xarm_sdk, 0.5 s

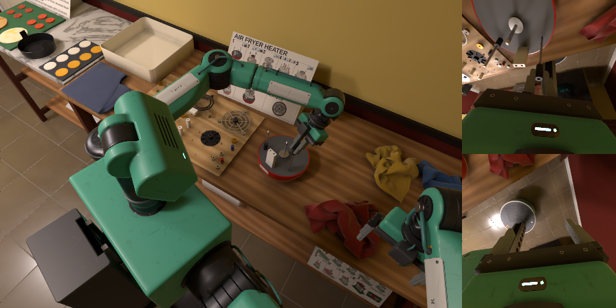R 351 -408 1286, 0 0 -100, 0 -100 0, 110. L 575 -24 1065, -40 13 -91, -33 -95 1, 15. Base. Camera -10 -323 1887, 40 43 -81, 74 -67 1
right.set_servo_cartesian([350.8, -408.2, 1285.9, -179.8, 0.1, 0.0])
right.set_gripper_position(850)
left.set_servo_cartesian([575.4, -23.5, 1065.1, 179.6, 25.2, -19.2])
left.set_gripper_position(113)
base.move(0.0, 0.0, 0.0)

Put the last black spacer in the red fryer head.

right.set_servo_cartesian([350.6, -408.3, 1285.9, -179.9, 0.1, 0.0])
left.set_servo_cartesian([575.5, -23.4, 1051.0, 179.5, 25.2, -19.3])
left.set_gripper_position(0)
base.move(0.0, 0.2, 0.0)
